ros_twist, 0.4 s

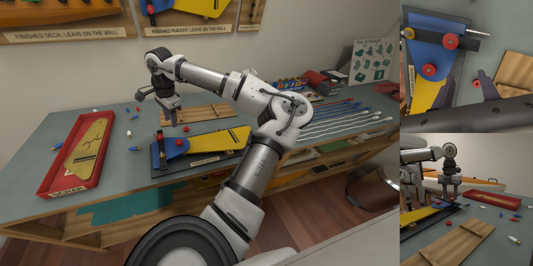R 691 -32 118, 0 0 -100, 92 40 0, 44. Base. Camera 248 -23 474, 68 -20 -71, -29 -96 0

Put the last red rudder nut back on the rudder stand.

twist: {linear: {x: 0.095, y: -0.134, z: -0.069}, angular: {x: -0.01, y: 0.00, z: 1.35}}
gripper: {position: 0.044}
cmd_vel: {linear: {x: 0.000, y: 0.000}, angular: {z: 0.000}}
